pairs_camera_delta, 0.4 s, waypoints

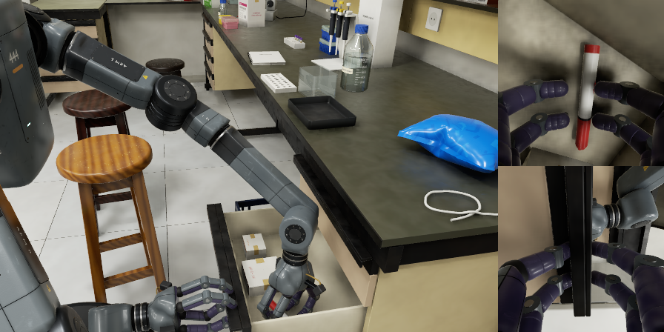R -46 314 924, 98 -9 18, 0 -88 -48, 15, tips 22 -15 174, 22 19 175, -22 19 174, -22 -12 174. L 96 388 1025, -7 94 34, -75 18 -64, 28, tips 22 24 155, 22 -24 155, -22 -23 155, -22 24 155. Camera 830, 1 -88 -48

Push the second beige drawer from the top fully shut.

R: position x=-2 y=+0 z=+0 rotation rx=+0.0 ry=-0.3 rz=+1.1 grip=-15 thumb thumb_x=+0 thumb_y=+26 thumb_z=-14 index index_x=+0 index_y=-39 index_z=-22 middle middle_x=+0 middle_y=-38 middle_z=-20 ring ring_x=+0 ring_y=+34 ring_z=-19 | L: position x=+0 y=-18 z=-10 grip=+1 thumb thumb_x=+0 thumb_y=+0 thumb_z=+0 index index_x=+0 index_y=+0 index_z=+0 middle middle_x=+0 middle_y=-1 middle_z=+1 ring ring_x=+0 ring_y=+0 ring_z=+0
